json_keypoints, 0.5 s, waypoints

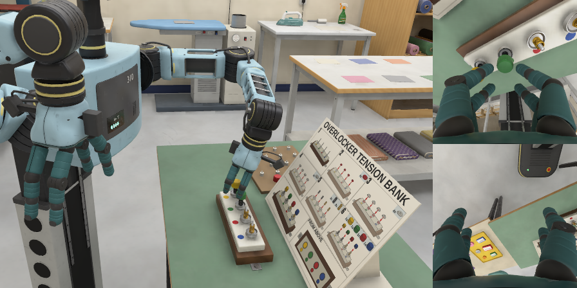R 260 -398 348, 0 0 -100, 0 100 0, 112, tips 19 -66 131, 19 66 131, -19 66 131, -19 -66 131. L 405 63 110, -25 1 -97, -2 -100 0, 32, tips 19 24 131, 19 -24 131, -19 -24 131, -19 24 131. Base. Camera 578 -807 660, -23 87 -44, 96 28 5
{"right": {"points": [260.1, -398.1, 468.0, 259.9, -463.7, 347.9, 259.8, -332.0, 348.2], "thumb": [18.6, -65.8, 131.2], "index": [18.6, 65.7, 131.2], "middle": [-18.6, 65.7, 131.2], "ring": [-18.6, -65.7, 131.2]}, "left": {"points": [434.7, 61.8, 225.7, 404.1, 36.5, 109.5, 404.9, 88.7, 109.6], "thumb": [18.7, 23.9, 131.0], "index": [18.6, -24.5, 131.3], "middle": [-18.6, -23.9, 131.1], "ring": [-18.6, 24.2, 131.4]}, "base": [0.0, 0.0, 0.000]}

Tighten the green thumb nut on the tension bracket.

{"right": {"points": [259.8, -398.2, 468.0, 259.8, -463.8, 347.9, 259.7, -332.1, 348.2]}, "left": {"points": [424.1, 76.6, 226.4, 443.6, 41.3, 110.3, 392.1, 51.5, 110.4], "thumb": [18.7, 24.5, 131.0], "index": [18.6, -24.6, 131.3], "middle": [-18.6, -23.6, 130.6]}, "base": [-0.1, 0.0, 0.000]}
